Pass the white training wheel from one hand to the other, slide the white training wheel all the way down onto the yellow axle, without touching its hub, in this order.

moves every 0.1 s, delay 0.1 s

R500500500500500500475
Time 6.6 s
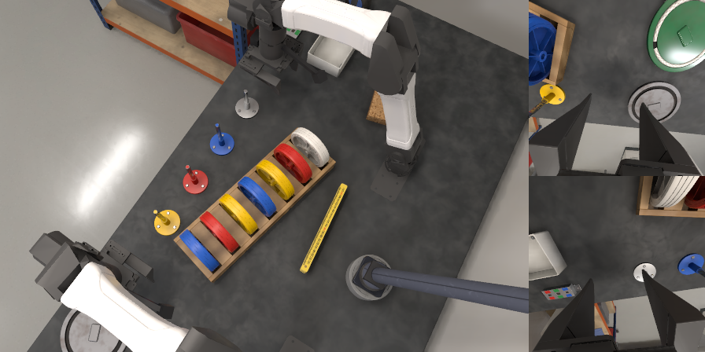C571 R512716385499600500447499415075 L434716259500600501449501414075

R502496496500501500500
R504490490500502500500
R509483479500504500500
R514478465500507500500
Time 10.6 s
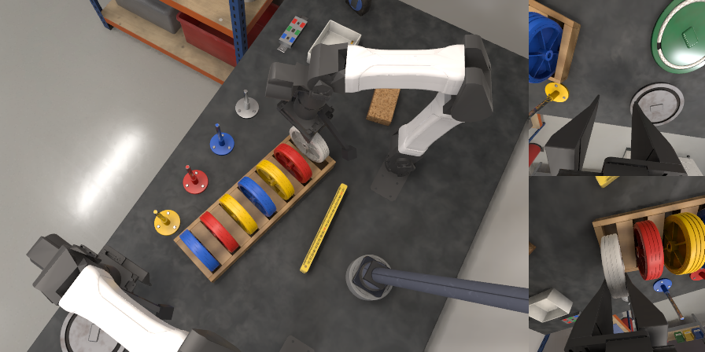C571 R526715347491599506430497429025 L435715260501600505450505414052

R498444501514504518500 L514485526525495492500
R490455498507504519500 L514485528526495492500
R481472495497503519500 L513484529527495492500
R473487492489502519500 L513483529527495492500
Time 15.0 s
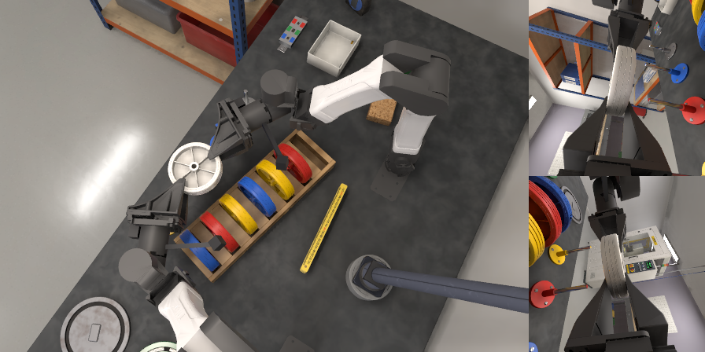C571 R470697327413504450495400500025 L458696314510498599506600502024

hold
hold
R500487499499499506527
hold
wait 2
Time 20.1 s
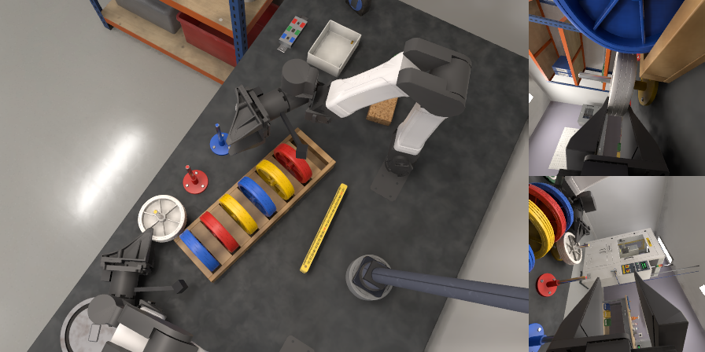C571 R479694332413500450499400501052 L434732295510501600499600499024

hold
L501504500500501502514
hold
hold
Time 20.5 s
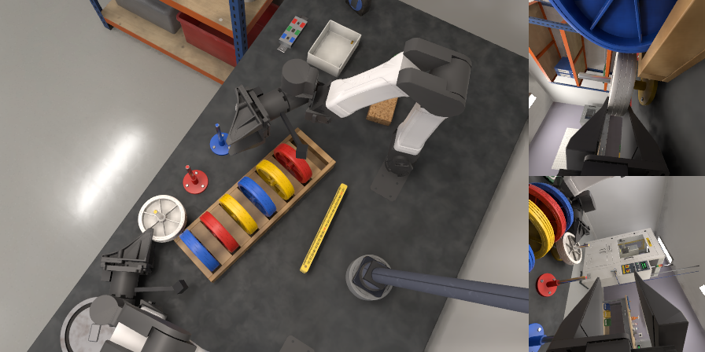C571 R479694332413500450499400501052 L434732295510500600498600500031

hold
L497502499500498500500
L491501498500495500500
L482500498500490500500
L473498497500484500500
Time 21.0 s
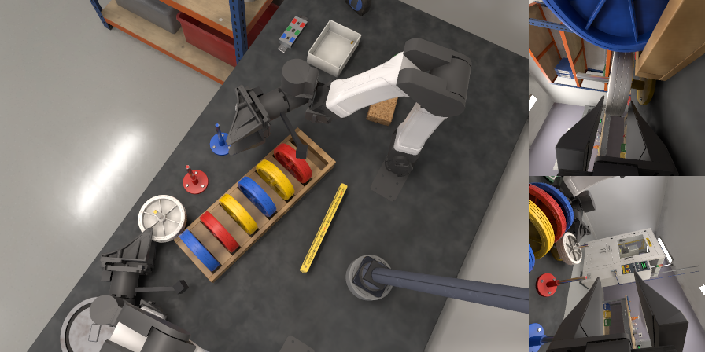C571 R479694332413500450499400501052 L433733295509500600497600500038

L467487494500480500500
L466470489500479500500
L468454485500480500500
L473447483500483499500
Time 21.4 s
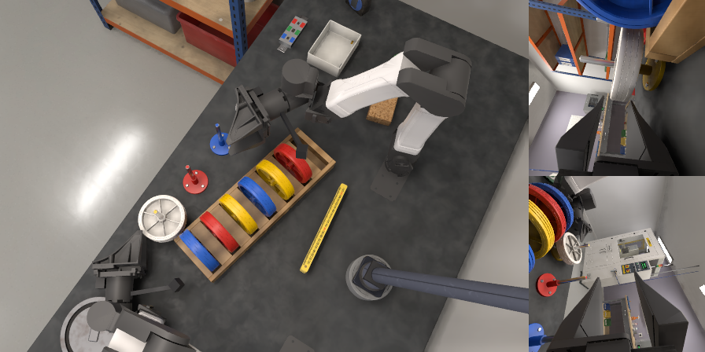C571 R480694332413500450499400501052 L426729293495500600496600500038

L479453485499487498500
L484466489499490496500
L489480493
hold
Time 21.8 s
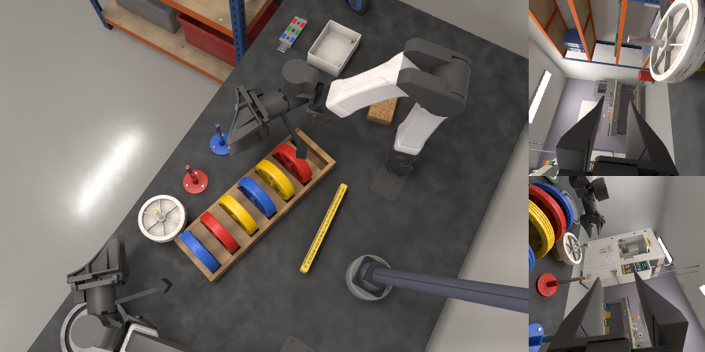C571 R480694332413500450499400501052 L420713288481497598492600501038

hold
hold
hold
hold
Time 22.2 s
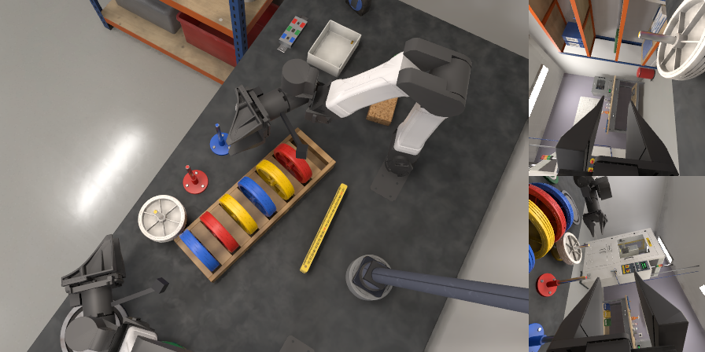C571 R480694332414500450499400501052 L419711287478499598495600500038

hold
hold
hold
hold
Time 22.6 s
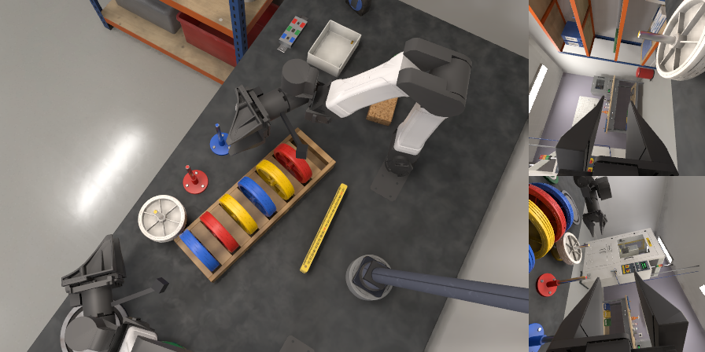C571 R480694332414500450499400501052 L419711287478499598496600500038

hold
hold
hold
hold
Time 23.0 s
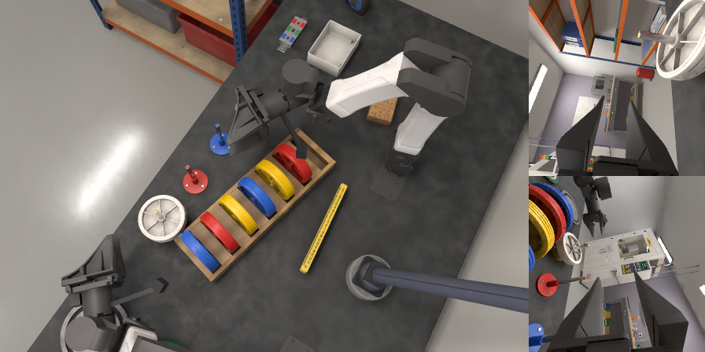C571 R480694332414500450499400501052 L419711287478499598496600500038

done
